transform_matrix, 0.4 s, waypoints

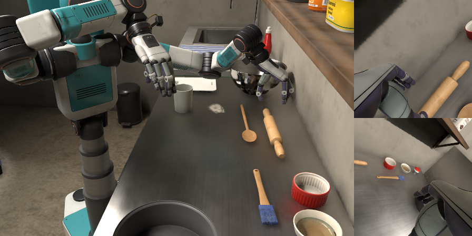R 449 59 257, 0 0 -100, 100 0 0, 93, tips 15 -10 122, 21 103 119, 4 105 123, -13 105 119, -28 101 98. L 541 455 135, -1 0 -100, -83 -56 0, 60, tips 15 -10 122, 21 -84 123, 4 -87 123, -12 -87 120, -28 -88 104. Camera 1106 -374 565, -71 53 -47, 60 80 -2
right matrix: -0.001 1.000 -0.001 0.449 1.000 0.001 -0.001 0.059 -0.001 -0.001 -1.000 0.257; gripper: 0.093; thumb: 0.015 -0.010 0.122; index: 0.021 0.103 0.119; middle: 0.004 0.105 0.123; ring: -0.013 0.105 0.119; little: -0.028 0.101 0.098
left matrix: 0.560 -0.829 -0.007 0.541 -0.829 -0.560 0.001 0.455 -0.005 0.005 -1.000 0.135; gripper: 0.060; thumb: 0.015 -0.010 0.122; index: 0.021 -0.084 0.123; middle: 0.004 -0.087 0.123; ring: -0.012 -0.087 0.120; little: -0.028 -0.088 0.104

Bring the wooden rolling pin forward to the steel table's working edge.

right matrix: -0.001 1.000 -0.001 0.448 1.000 0.001 0.000 0.059 0.000 -0.001 -1.000 0.257
left matrix: 0.559 -0.829 -0.002 0.540 -0.829 -0.559 0.005 0.456 -0.005 -0.001 -1.000 0.135; gripper: 0.062; thumb: 0.015 -0.009 0.122; index: 0.021 -0.086 0.123; middle: 0.004 -0.085 0.123; ring: -0.012 -0.086 0.120; little: -0.028 -0.088 0.105
